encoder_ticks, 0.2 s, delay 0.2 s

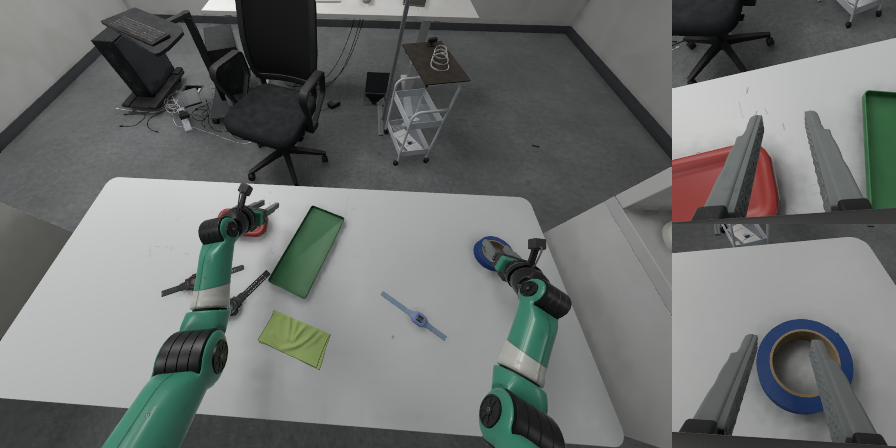R joints 28 32 64 13 -48 163, 556 -449 75, 74 -20 -64, -26 -96 0, 48. L joints 10 40 55 17 -51 157, 630 254 94, 73 -10 -67, -13 -99 0, 38. Torso joints 220. Base. Head 5 62. Camera 264 6 698, 46 4 -89, 9 -100 0
2367,2415,2781,2197,1499,3902,48,2160,2507,2679,2239,1473,3836,38,220,0,0,2048,2106,2757

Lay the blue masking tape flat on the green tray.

2359,2420,2754,2194,1522,3906,48,2160,2507,2677,2240,1475,3835,38,218,0,0,2048,2106,2757
